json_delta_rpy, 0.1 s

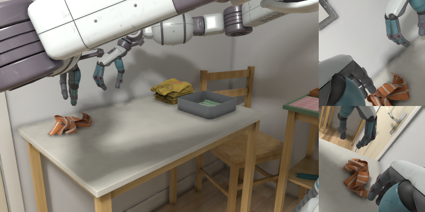R 822 -52 146, 0 0 -100, 46 89 0, 38, tips 21 29 153, 30 88 155, 6 88 155. L 774 177 151, 11 -4 -99, -92 38 -12, 44, tips 21 -26 153, 30 -90 155, 6 -90 154. Camera -117 753 439, 61 -73 -30, -77 -64 0

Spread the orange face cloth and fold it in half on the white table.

{"left": {"position": {"x": 5.6, "y": -5.1, "z": -3.9}, "rotation": {"roll": -0.7, "pitch": -1.3, "yaw": 1.5}, "grip": 0.40, "thumb": {"thumb_x": 0.4, "thumb_y": 2.5, "thumb_z": 0.0}, "index": {"index_x": 0.0, "index_y": -2.3, "index_z": 1.0}, "middle": {"middle_x": -0.2, "middle_y": -1.5, "middle_z": -0.6}}}
